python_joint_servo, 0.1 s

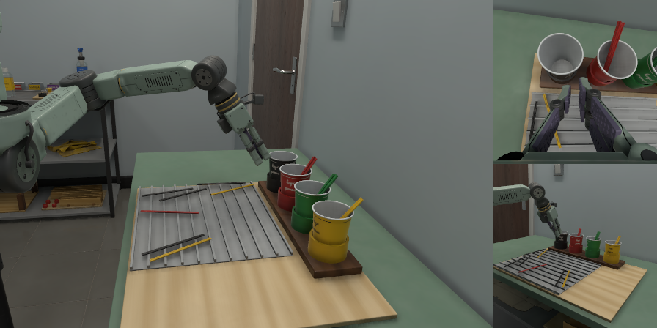R joints -80 101 75 108 88 71 -37, 771 169 137, 53 -7 -84, 5 -99 11, 13. Torso joints 517. Base. Camera 539 -736 455, 20 92 -35, 98 -20 4
arm.servo_j([-1.393, 1.759, 1.314, 1.891, 1.539, 1.231, -0.649])
arm.gripper.move(0.013)
torso.move(0.517)
base.move(0.000, 0.000, 0.000)

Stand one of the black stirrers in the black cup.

arm.servo_j([-1.372, 1.743, 1.344, 1.755, 1.404, 1.349, -0.480])
